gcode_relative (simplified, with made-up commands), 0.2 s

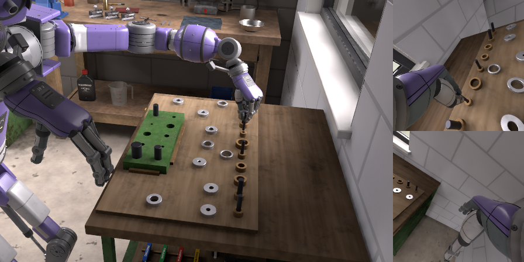R 457 -337 325, 0 0 -100, 100 0 0, 96, tips 15 -12 123, 21 106 124, 4 106 125, -13 107 122. L 671 339 82, 0 0 -100, -82 57 0, 0, tips 15 -39 124, 16 -57 125, 7 -44 64, -10 -43 56. Base. Camera 742 -783 690, -17 84 -51, 97 22 4

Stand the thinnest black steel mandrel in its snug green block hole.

T2 G91 G1 X-11.0 Y-2.4 Z5.6 A0.0 B0.0 C0.0 S0.3
T2 M100 (middle) 0.1 -1.1 -0.5
